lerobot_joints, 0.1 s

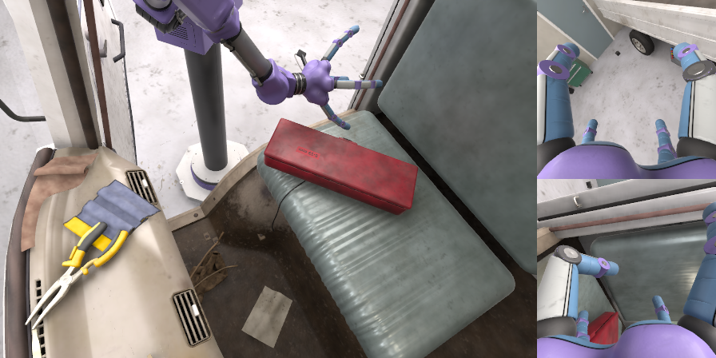R joints -29 146 130 -45 -56 -114, 615 -171 166, 77 62 -15, 57 -57 59, 109, tips 0 -31 163, 140 0 161, 0 97 179, -139 0 161. L joints 52 95 103 -147 114 -87, 473 685 491, 73 42 -54, 58 -80 15, 195, tips 0 110 179, 110 0 179, 0 -110 179, -110 0 179. Camera 580 -965 817, -11 49 -86, 93 35 8
{"right_j1.pos": -29.1, "right_j2.pos": 146.1, "right_j3.pos": 130.2, "right_j4.pos": -45.2, "right_j5.pos": -56.4, "right_j6.pos": -113.6, "right_grip.pos": 56, "right_thumb_x.pos": 0.0, "right_thumb_y.pos": -31.3, "right_thumb_z.pos": 162.9, "right_index_x.pos": 139.9, "right_index_y.pos": 0.0, "right_index_z.pos": 160.6, "right_middle_x.pos": 0.0, "right_middle_y.pos": 97.3, "right_middle_z.pos": 179.0, "right_ring_x.pos": -138.6, "right_ring_y.pos": 0.4, "right_ring_z.pos": 161.3, "left_j1.pos": 52.2, "left_j2.pos": 95.5, "left_j3.pos": 102.9, "left_j4.pos": -146.7, "left_j5.pos": 114.2, "left_j6.pos": -87.3, "left_grip.pos": 100, "left_thumb_x.pos": 0.0, "left_thumb_y.pos": 109.8, "left_thumb_z.pos": 178.8, "left_index_x.pos": 109.9, "left_index_y.pos": 0.0, "left_index_z.pos": 178.8, "left_middle_x.pos": 0.0, "left_middle_y.pos": -109.9, "left_middle_z.pos": 178.8, "left_ring_x.pos": -109.9, "left_ring_y.pos": 0.0, "left_ring_z.pos": 178.8}

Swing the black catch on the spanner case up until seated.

{"right_j1.pos": -34.8, "right_j2.pos": 146.2, "right_j3.pos": 129.0, "right_j4.pos": -42.0, "right_j5.pos": -66.8, "right_j6.pos": -113.8, "right_grip.pos": 56, "right_thumb_x.pos": 0.0, "right_thumb_y.pos": -31.1, "right_thumb_z.pos": 162.7, "right_index_x.pos": 140.1, "right_index_y.pos": 0.0, "right_index_z.pos": 160.4, "right_middle_x.pos": 0.0, "right_middle_y.pos": 97.3, "right_middle_z.pos": 179.0, "right_ring_x.pos": -140.1, "right_ring_y.pos": 0.4, "right_ring_z.pos": 160.0, "left_j1.pos": 52.4, "left_j2.pos": 95.3, "left_j3.pos": 102.8, "left_j4.pos": -146.9, "left_j5.pos": 114.3, "left_j6.pos": -87.4, "left_grip.pos": 100, "left_thumb_x.pos": 0.0, "left_thumb_y.pos": 109.8, "left_thumb_z.pos": 178.8, "left_index_x.pos": 109.9, "left_index_y.pos": 0.0, "left_index_z.pos": 178.8, "left_middle_x.pos": 0.0, "left_middle_y.pos": -109.9, "left_middle_z.pos": 178.8, "left_ring_x.pos": -109.9, "left_ring_y.pos": 0.0, "left_ring_z.pos": 178.8}
